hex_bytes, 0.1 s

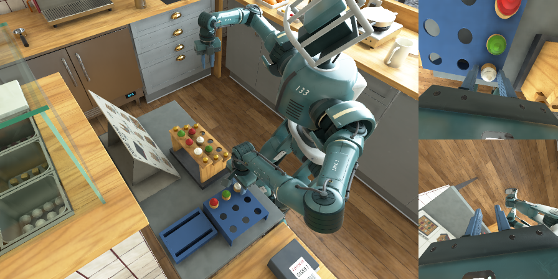R -17 748 1075, -1 100 -1, 95 1 30, 29. L 98 891 509, -1 100 0, -58 0 82, 42. Base. Camera 966, -1 77 64, 100 1 0

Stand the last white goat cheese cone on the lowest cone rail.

800800800800800800BC68007FF7FB800800800B70800800800
